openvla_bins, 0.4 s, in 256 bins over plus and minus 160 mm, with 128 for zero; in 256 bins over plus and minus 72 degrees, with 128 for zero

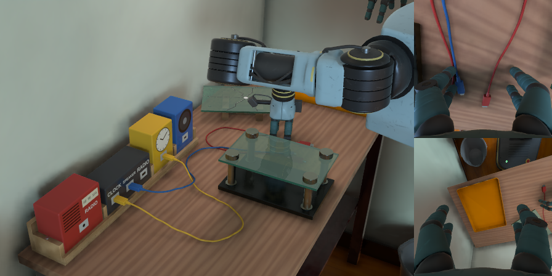R 507 -358 1582, -1 85 52, -70 37 -61, 112, tips 19 -66 131, 19 66 131, -19 66 131, -19 -66 131. L 202 2 1521, 4 82 57, 19 -57 80, 90, tips 19 53 131, 19 -53 131, -19 -56 130, -19 53 131. Base. Camera 1599, 1 -85 -52

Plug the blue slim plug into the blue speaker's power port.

128 128 128 128 128 128 255 128 128 128 128 128 128 128 128 128 128 128 128 142 126 132 127 153 143 205 128 128 128 128 128 128 128 131 128 128 128 128 128 128 128
